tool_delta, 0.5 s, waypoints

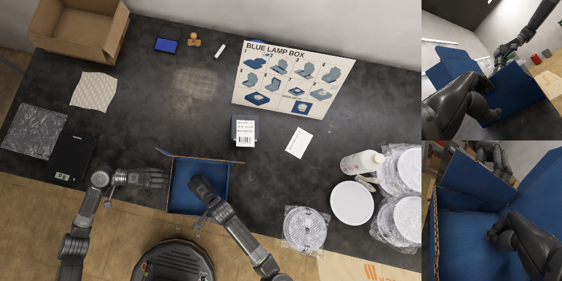R -65 1098 59, -15 97 18, -66 -23 72, 0, tips 14 55 118, 24 45 123, 4 45 123, -13 51 122, -27 53 109. L -192 1028 61, 68 74 -4, -74 68 4, 47, tips 15 -14 124, 21 -76 125, 4 -77 125, -12 -80 121, -28 -82 109. Base. Camera 1113, 0 97 23, 100 0 0

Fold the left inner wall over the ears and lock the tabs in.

R502497510501501500501t495488504i504506502m500504502r500500500l500501500 L500499519453502504507t500500500i500489501m500495501r500500500l500501500 B499500500
